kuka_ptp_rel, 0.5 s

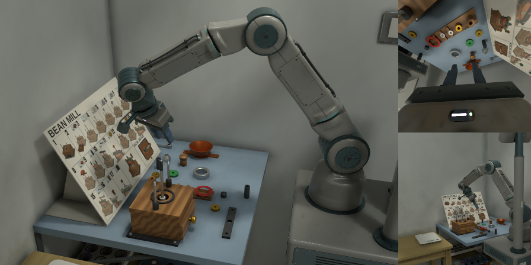R joints -12 31 0 88 -24 80 -46, 555 15 172, -20 -46 -87, 92 -40 0, 35. Torso joints 432. Camera 169 1090 767, 23 -86 -46, -97 -26 1

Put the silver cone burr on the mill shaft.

PTP_REL {A1 7.72, A2 0.97, A3 -0.14, A4 8.76, A5 -10.83, A6 -20.22, A7 -17.13}
GRIP(41.0)
